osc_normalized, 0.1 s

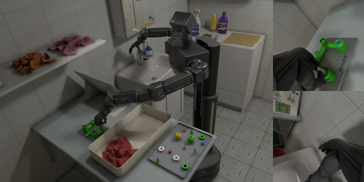R 273 -537 206, 0 0 -100, 90 -43 0, 81, tips 13 -10 103, 18 89 104, 3 90 105, -11 90 102, -24 88 86. L 727 115 64, 0 0 -100, -100 -7 0, 3, tips 14 -26 90, 15 -47 92, 6 -37 56, -8 -34 50, -18 -34 45. Base. Camera 717 1268 1038, -18 -81 -55, -95 29 -11

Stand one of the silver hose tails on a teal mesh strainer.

[0.000, 0.000, 0.000, 0.000, 0.000, 0.000, -1.00, 0.000, 0.000, 0.000, 0.000, 0.000, 0.000, 0.000, 0.000, 0.000, 0.000, 0.000, 0.000, 0.000, 0.000, 0.000, 0.000, 0.000, 0.000, 0.000, 0.000, 0.000, 0.99, -0.001, 0.009, 0.004, 0.000, 0.000, 0.000, 0.000, 0.000, 0.000, 0.000, 0.000, 0.000, 0.000, 0.000, 0.000, 0.000, 0.000, 0.000]
